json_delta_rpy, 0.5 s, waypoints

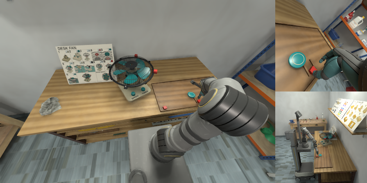R 308 -351 73, -1 0 -100, 28 -96 -1, 19, tips 13 18 104, 13 61 105, 5 37 62. Base. Head -9 53. Camera 13 147 606, 60 -9 -79, -15 -99 0

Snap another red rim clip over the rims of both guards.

{"arm": {"position": {"x": -6.1, "y": -6.3, "z": -4.3}, "rotation": {"roll": -0.1, "pitch": -0.5, "yaw": -2.5}, "thumb": {"thumb_x": 0.2, "thumb_y": 0.1, "thumb_z": 0.0}, "index": {"index_x": -0.1, "index_y": -0.2, "index_z": 0.0}, "middle": {"middle_x": -0.1, "middle_y": 0.1, "middle_z": 0.2}}}
